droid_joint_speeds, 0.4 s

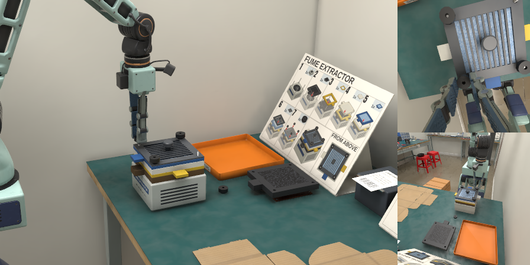R joints 9 16 27 116 -9 50 -160, 425 111 164, 0 1 -100, 5 -100 -1, 24. Torso joints 327. Base. Camera -48 -1366 806, 37 85 -38, 92 -39 1

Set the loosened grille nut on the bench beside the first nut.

[0.00, -0.01, 0.00, -0.01, 0.01, 0.02, -0.01, 0.88, 0.000, 0.000, 0.000, 0.000]
